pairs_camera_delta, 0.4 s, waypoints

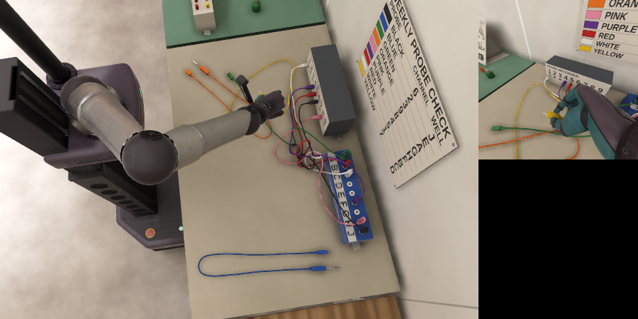R 81 -199 1149, -19 -21 96, 93 -34 11, 1, tips 15 35 124, 16 57 125, 7 45 63, -10 42 56, -22 42 51. Base. Camera 1168, -5 -33 -94

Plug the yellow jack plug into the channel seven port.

position x=+39 y=-7 z=+0 rotation rx=+1.5 ry=+9.6 rz=+33.9 grip=-1 thumb thumb_x=+2 thumb_y=+18 thumb_z=-7 index index_x=+3 index_y=-17 index_z=-7 middle middle_x=+0 middle_y=+0 middle_z=+0 ring ring_x=+0 ring_y=+0 ring_z=+0 little little_x=+0 little_y=+0 little_z=+0 | base forward=+0 left=+0 turn_left=+0.0
